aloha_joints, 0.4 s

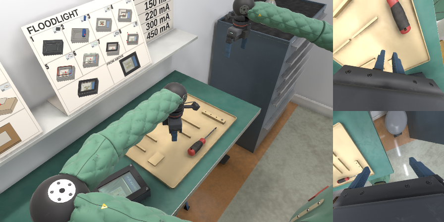R joints 107 59 -86 98 -79 107 -140, 759 -411 235, 0 0 -100, 0 -100 0, 110. L joints 113 38 -106 117 105 -81 -52, 658 80 87, 0 1 -100, -80 60 0, 21. Torso joints 455. Camera 150 557 863, 56 -48 -68, -67 -75 -2
[1.967, 0.669, -1.843, 2.042, 1.829, -1.420, -0.908, 0.19, 1.864, 1.037, -1.497, 1.708, -1.377, 1.867, -2.437, 1.00, 0.455]

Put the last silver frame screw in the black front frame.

[1.988, 0.448, -1.846, 1.975, 1.879, -1.351, -0.298, 0.19, 1.865, 1.036, -1.496, 1.709, -1.377, 1.868, -2.435, 1.00, 0.454]
